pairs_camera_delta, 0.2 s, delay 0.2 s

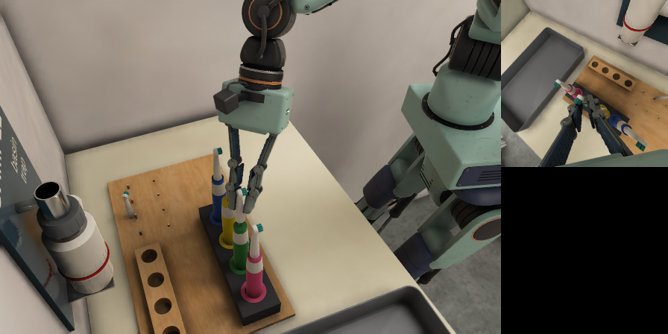R -13 49 651, -14 93 35, -95 -23 23, 12. Base. Camera 721, 0 -70 -71

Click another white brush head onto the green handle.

position x=+1 y=+16 z=+16 rotation rx=+0.0 ry=+0.0 rz=+0.1 grip=-12
